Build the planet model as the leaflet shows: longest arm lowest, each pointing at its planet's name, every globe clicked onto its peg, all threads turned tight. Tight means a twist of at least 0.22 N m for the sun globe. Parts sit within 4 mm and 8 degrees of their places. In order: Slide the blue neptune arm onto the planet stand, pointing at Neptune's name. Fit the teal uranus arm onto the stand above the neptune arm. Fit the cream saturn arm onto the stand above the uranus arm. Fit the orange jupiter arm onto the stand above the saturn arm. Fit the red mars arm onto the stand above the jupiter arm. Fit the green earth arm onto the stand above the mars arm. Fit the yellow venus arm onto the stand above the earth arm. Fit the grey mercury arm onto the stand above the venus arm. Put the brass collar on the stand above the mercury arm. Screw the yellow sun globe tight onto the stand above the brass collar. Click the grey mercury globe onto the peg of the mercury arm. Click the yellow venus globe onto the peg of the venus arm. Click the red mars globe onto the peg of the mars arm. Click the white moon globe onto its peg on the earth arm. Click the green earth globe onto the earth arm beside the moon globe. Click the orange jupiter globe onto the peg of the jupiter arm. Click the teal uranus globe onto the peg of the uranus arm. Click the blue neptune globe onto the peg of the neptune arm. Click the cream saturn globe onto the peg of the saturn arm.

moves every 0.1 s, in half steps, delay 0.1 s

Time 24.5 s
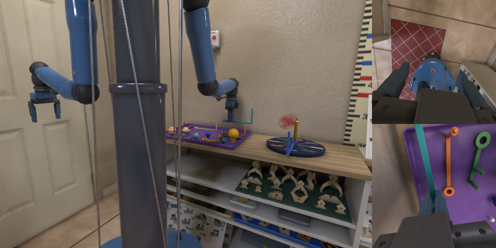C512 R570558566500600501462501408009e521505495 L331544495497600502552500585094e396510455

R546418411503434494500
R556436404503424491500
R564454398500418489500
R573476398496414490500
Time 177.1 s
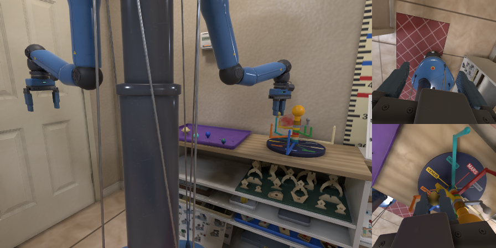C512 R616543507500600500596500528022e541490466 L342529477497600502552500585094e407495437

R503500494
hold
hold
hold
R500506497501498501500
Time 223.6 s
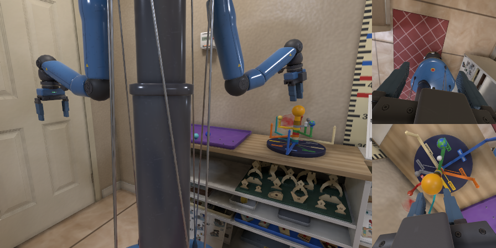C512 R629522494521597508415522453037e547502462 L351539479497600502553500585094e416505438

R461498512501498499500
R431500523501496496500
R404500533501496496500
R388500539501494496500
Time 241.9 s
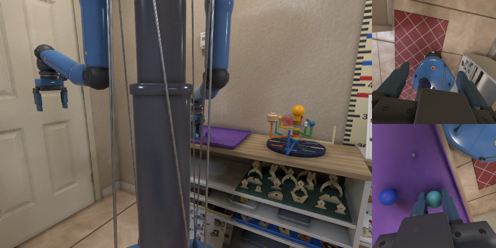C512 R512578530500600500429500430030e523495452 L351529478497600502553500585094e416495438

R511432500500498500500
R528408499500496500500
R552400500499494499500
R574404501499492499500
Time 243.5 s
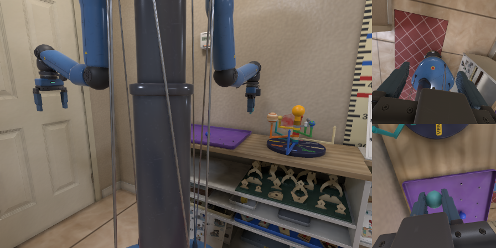C512 R592542536499600499453499412030e538492472 L351529478497600502553500585094e416495438

R623498505500488497500
R612498502500488497500
R578496500501490499500
R542496499
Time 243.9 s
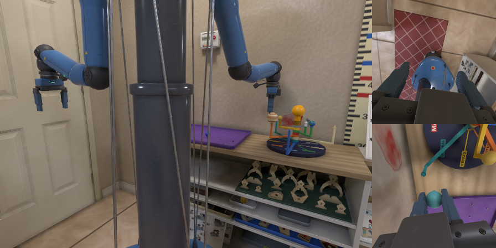C512 R622542537500600500462500407030e558483483 L351529478497600502553500585094e416495438

R518498498
R508498497
R503498497500498500500
hold
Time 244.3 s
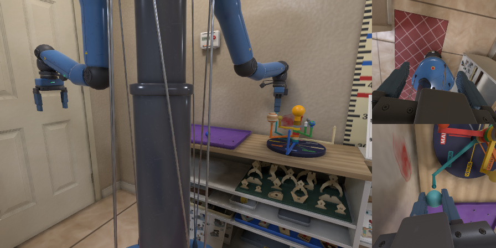C512 R627542537500600500463500407030e561482484 L351529478497600502553500585094e416495438

hold
hold
R497508494
R497514492501502499500
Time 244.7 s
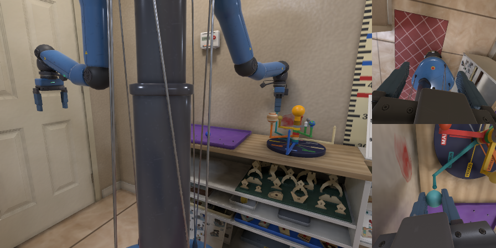C512 R627542538500600500464500407030e561482484 L351529478497600502553500585094e416495438

R497514492
R497510494
R497508497
R497508497
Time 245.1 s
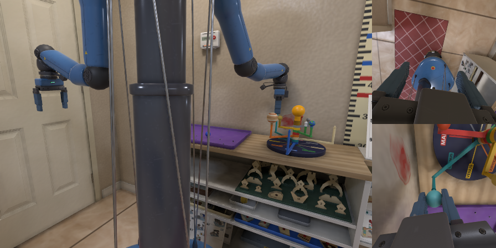C512 R627545537500600500463500407030e560482484 L351529478497600502553500585094e416495438

R496508496
R496508496
hold
hold
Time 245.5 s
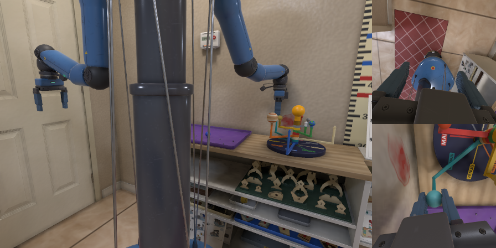C512 R627546537500600500463501407030e560482484 L351529478497600502553500585094e416495438

hold
R496508496
R496514496
R496518496
R496520496
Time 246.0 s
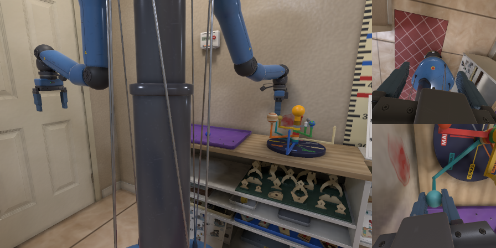C512 R627546537501600501463501407030e561482484 L351529478497600502553500585094e416495438

R496522496
R496518496
R496508496
R496498496
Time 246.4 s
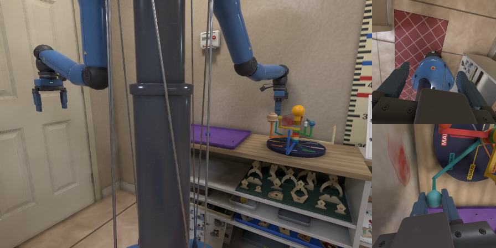C512 R627547537501600501463501407030e561482484 L351529478497600502553500585094e416495438

R496496496
hold
hold
hold
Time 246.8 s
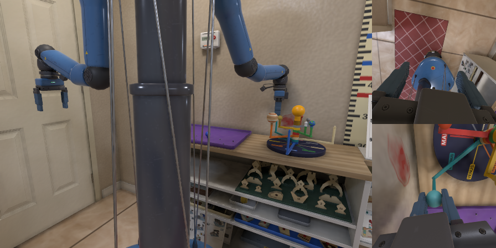C512 R627547537500600500463501407030e560482484 L351529478497600502553500585094e416495438

hold
R496496496500500500514
hold
hold
hold
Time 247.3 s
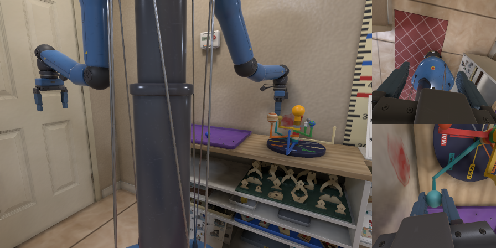C512 R627547537500600500463500407035e560482484 L351529478497600502553500585094e416495438

hold
hold
R497490497
R497472497
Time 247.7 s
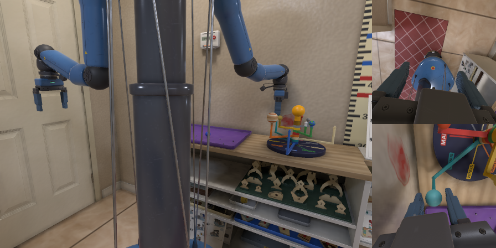C512 R627546537500600500463500407044e560482484 L351529478497600502553500585094e416495438

R494460497
R489454497
R469468498
R439494500
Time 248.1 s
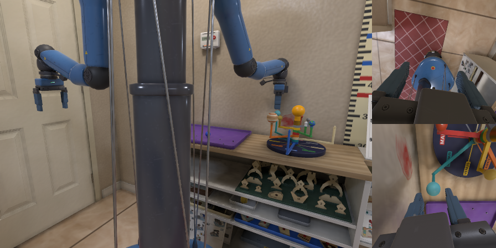C512 R626537537501600501463501407044e560482483 L351529478497600502553500585094e416495438

R410516502
R387530502
R374538501500502500500
R373542503
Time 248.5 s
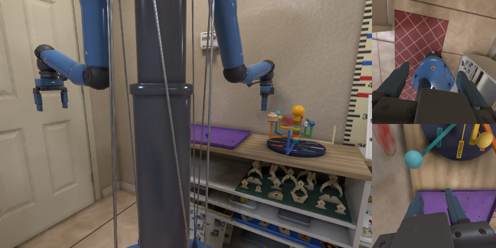C512 R601542538501600500463500407044e543490476 L351529478497600502553500585094e416495438

R374544501
R376546502
R376546502500502500500
R376544502
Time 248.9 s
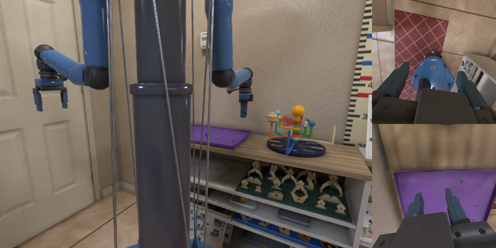C512 R577551539501600500462500407044e533494469 L351529478497600502553500585094e416495438

R373544503501502501500
R373544503
R377542504
R381542505
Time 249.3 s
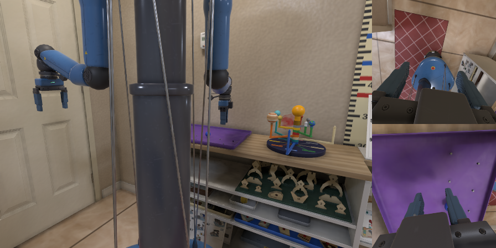C512 R547562541501600500461501408044e524495460 L351529478497600502553500585094e416495438

R401534502
R438522501500502503500
R466512501
R480506500
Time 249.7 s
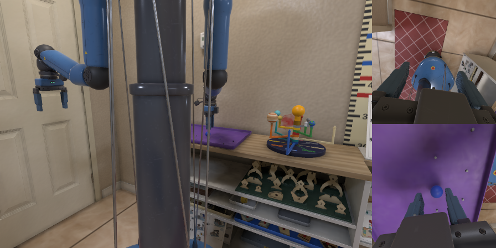C512 R532567541501600500460500408044e523495459 L351529478497600502553500585094e416495438

R489502500
hold
R497500497
hold
hold
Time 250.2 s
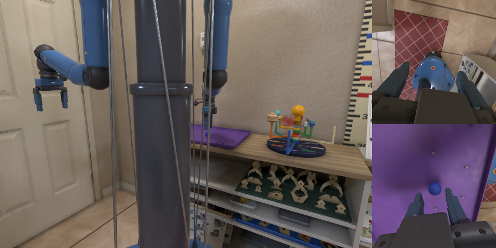C512 R531567541500600500460500408044e523495459 L351529478497600502553500585094e416495438

R496516496
R494534494
R496542496
R497540497
